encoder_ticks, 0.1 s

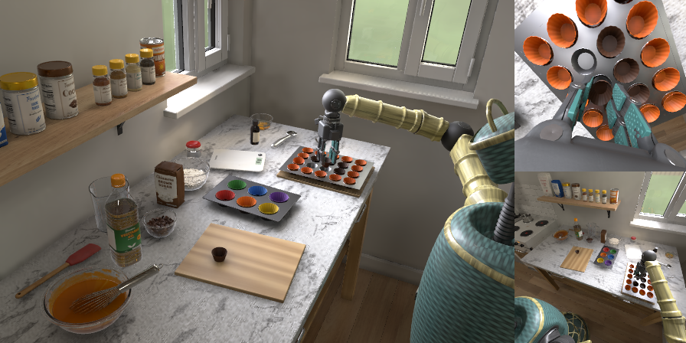R joints 108 64 88 99 101 102 -105, 721 -427 83, 0 1 -100, -63 -77 -1, 35. Torso joints 435. Base. Camera 19 1096 913, 49 -73 -48, -82 -57 4
3276,2773,3051,3169,3192,3213,855,35,435,0,0,2048

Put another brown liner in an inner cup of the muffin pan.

3275,2774,3048,3171,3189,3211,856,34,435,0,0,2048
